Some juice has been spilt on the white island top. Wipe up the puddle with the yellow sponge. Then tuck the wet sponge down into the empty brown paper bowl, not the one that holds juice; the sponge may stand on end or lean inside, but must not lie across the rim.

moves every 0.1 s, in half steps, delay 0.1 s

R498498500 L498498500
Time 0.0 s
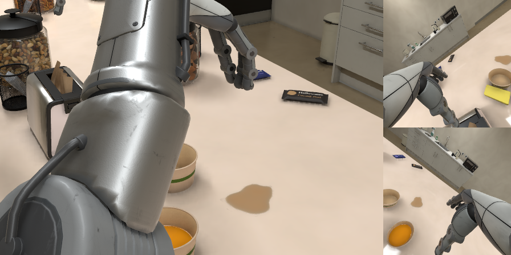C529 R501570399500600500588500548104t509490633i525612635m507613635r489613631e480564312 L446574512500600500412500452104t509510633i525388635m507387635r489387631e353564538

R493502505500502500500t501503501i500497501m500496500r500496500 L493496505
R488510517502506500500t501507501i500493501m500493500r500493500 L488492517
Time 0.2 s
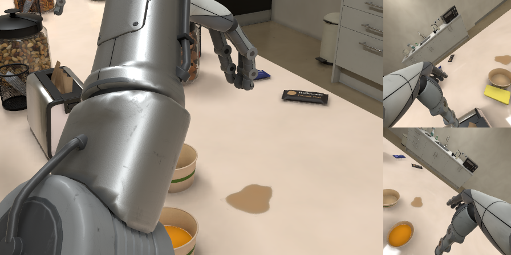C529 R501570399500600500588500548104t509490633i525612635m507613635r489613631e480564312 L446574512500600500412500452104t509510633i525388635m507387635r489387631e353564538

R479524538504510500500i500491500m500495500r500495500 L478484536
R471540559506516499500i500497499m500495500r500495500 L467478554
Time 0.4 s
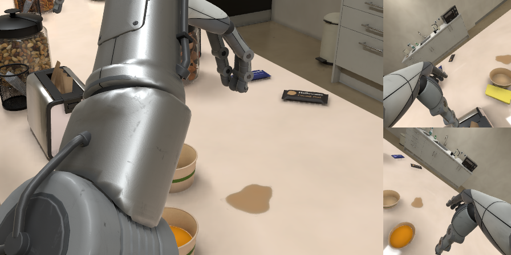C529 R500572401500600501589500546095t510495634i525606636m506607635r489608631e481564313 L444573514500600500412500452104t509510633i525388635m507387635r489387631e352565539

R462550576506522499500t500502499i500498499m500495500r500496500 L465478554
R458554583506524499500t500499500m500499500e518488571 L473484541
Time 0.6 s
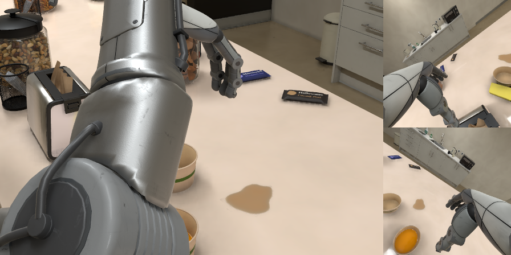C529 R497577408500600503592499539091t510497634i525604635m506605635r489605631e482564317 L441571520500600500412500452104t509510633i525388635m506387635r489387631e348565539

R457558585508524501500t500507501i500494501m500499500e513482576 L485490522
R460558582510524501500t500502500i500499500m500499500e510486582 L493494507
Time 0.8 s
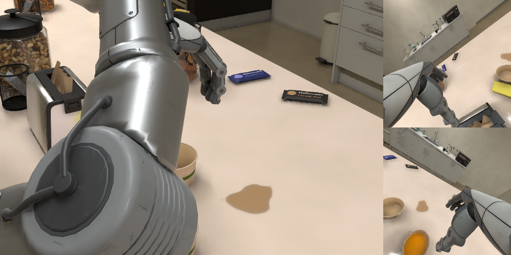C529 R493582416501600505594498533089t510498634i525603635m506603635r489604631e484563325 L439570524500600500412500452104t509510633i525388635m507387635r489387631e345565539

R460558582510524499500t500504500i500498500e505482587
R458558581508524499500t500508500i500496500m500496500e500480595
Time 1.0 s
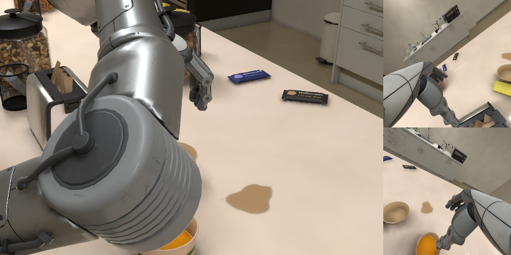C529 R488590428501600509598497522084t510501634i525600636m506603635r489603631e486561334 L438569525500600500412500452104t509510633i525388635m507387635r489387631e344565539

R458556583508526499500t500499499i500502500m500499500e494476600
R457556585508526501500m500501500e491488606
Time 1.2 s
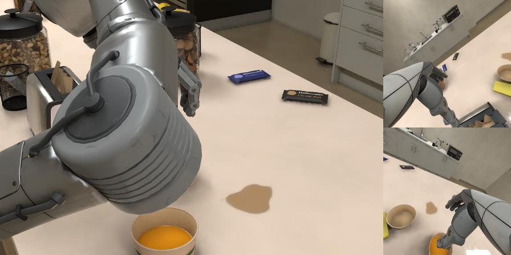C529 R485595434502599511599496515081t511503634i525599635m506602635r489603631e486559344 L438569525500600500412500452104t509510633i525388635m507387635r489387631e344565539

R457556585510524501500e485490607
R460558584510524499500m500501500e479494608
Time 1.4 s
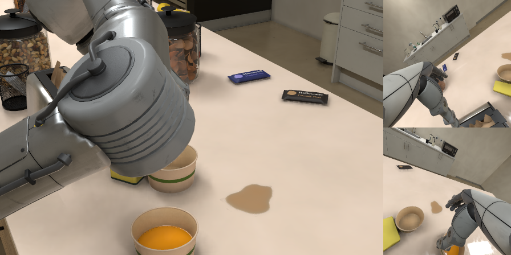C529 R479603447503599514600497502084t511501634i525602636m506602635r489603631e484557355 L438569525500600500412500452104t509510633i525388635m507387635r489387631e344565539

R460558582508524499500t500499500e476506612
R458556581508524499500e468506611
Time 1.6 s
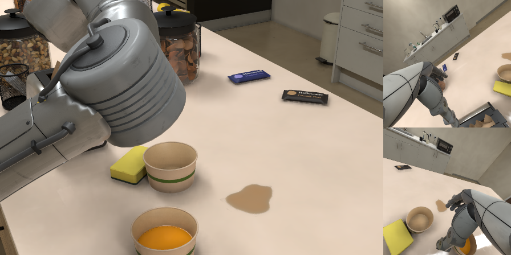C529 R475609456505599517600496493086t510500633i525602635m506602635r489603631e482556367 L438569525500600500412500452104t509510633i525388635m507387635r489387631e344565539

R458556581510524499500e460506610
R458556581510524499500e459520608
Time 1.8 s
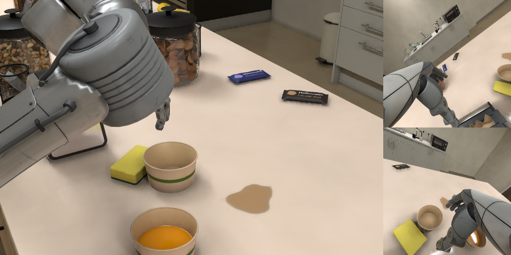C529 R472614463506598518599497486086t510500633i525602635m506602635r489603631e479556379 L438569525500600500412500452104t509510633i525388635m507387635r489387631e344565539

R460558582510524499500
R460558582510524499500
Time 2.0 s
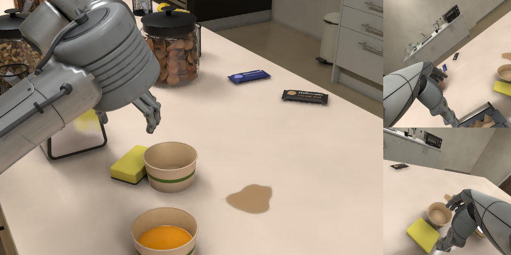C529 R467622475508597521597497474086t510500633i525602635m506602635r489603631e474558391 L438569525500600500412500452104t509510633i525388635m507387635r489387631e344565539

R462558576510524501500 L500498496
R463560568508522501500
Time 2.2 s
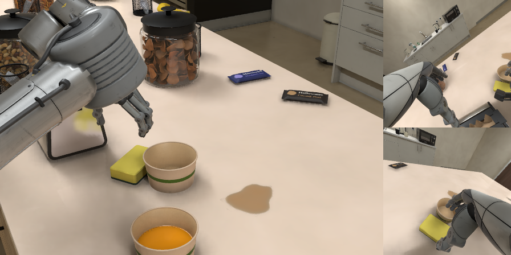C529 R464627482510597523595498468086t510500633i525602635m506602635r489603631e469562402 L438569525500600500412500452104t509510633i525388635m507387635r489387631e344565539

R474552547506518499500e454530563
R487540523506512499500e470512535
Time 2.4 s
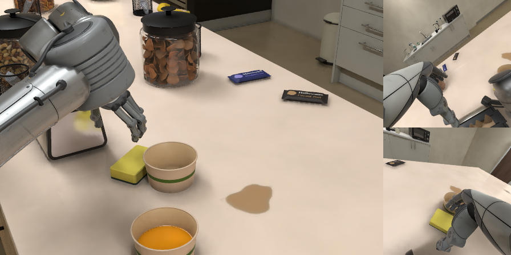C529 R459635492512596524591499458086t510500633i525602635m506602635r489603631e464568412 L438569525500600500412500452104t509510633i525388635m507387635r489387631e345565539

R496522503
hold
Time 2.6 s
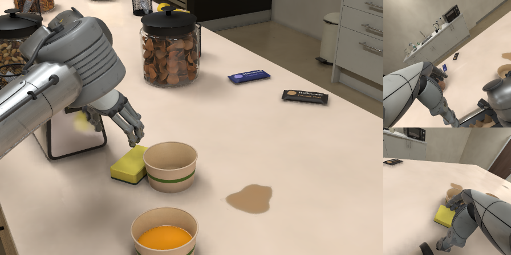C529 R458639494514596525589499454086t510500633i525602635m506602635r489603631e460569416 L438569525500600500412500452104t509510633i525388635m507387635r489387631e345565539

R500500496
hold
